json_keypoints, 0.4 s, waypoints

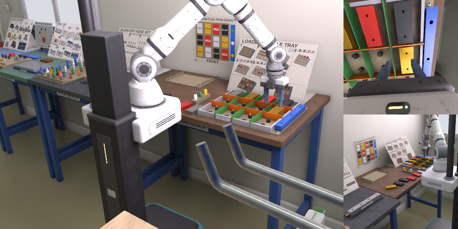R 439 -415 69, 1 0 -100, -4 -100 0, 56. Base. Camera -989 -978 673, 71 58 -40, 61 -79 -6
{"arm": {"points": [436.8, -415.1, 189.0, 440.3, -377.2, 69.1, 436.9, -453.0, 69.0]}, "base": [0.0, 0.0, 0.000]}

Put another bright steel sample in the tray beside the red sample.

{"arm": {"points": [492.0, -282.8, 203.4, 507.9, -248.2, 83.5, 478.3, -318.0, 83.4]}, "base": [-0.2, 0.0, 0.000]}
